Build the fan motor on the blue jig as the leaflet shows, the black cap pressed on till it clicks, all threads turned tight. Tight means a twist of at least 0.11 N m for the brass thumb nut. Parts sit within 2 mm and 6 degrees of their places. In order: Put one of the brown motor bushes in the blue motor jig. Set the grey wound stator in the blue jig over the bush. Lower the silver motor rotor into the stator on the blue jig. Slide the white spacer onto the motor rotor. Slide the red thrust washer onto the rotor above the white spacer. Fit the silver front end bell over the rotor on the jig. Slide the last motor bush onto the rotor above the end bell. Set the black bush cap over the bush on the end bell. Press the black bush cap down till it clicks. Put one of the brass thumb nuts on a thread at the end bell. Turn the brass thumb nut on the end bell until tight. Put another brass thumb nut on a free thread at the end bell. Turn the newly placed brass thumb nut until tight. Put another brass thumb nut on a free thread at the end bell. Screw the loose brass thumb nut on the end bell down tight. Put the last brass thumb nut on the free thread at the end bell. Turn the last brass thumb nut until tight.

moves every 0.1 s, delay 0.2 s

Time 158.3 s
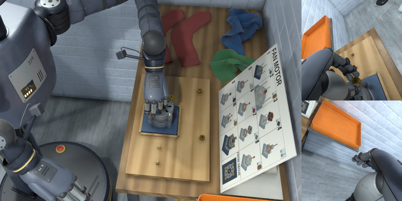C551 R449692337500600500592500462096t515488623i521606624m504606625r487607622l472604602e368673298 L498732429500600500496500600011t515468624i524443626m507443626r490460566l479461559e487682532

Lt502487495i499507497m499507496r500500497
Lt502486495i498508497r500500497l501499498
Lt502485494m500507496l500500498
Lt502484494i498509497r500499498l500499498
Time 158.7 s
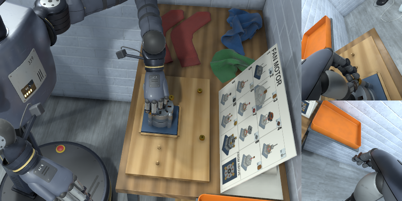C551 R449692338500600500592500462096t515488623i521606624m504606625r487607622l472604602e368673298 L498731429500600500496500600000t515460623i524447625m505445624r490460562l479461556e487682532

Lt502483493i498509496m500508496r500499498
Lt502482492i498510496l500499499
Lt502481492m499509496r500499498l500499499
Lt503480491m500509495
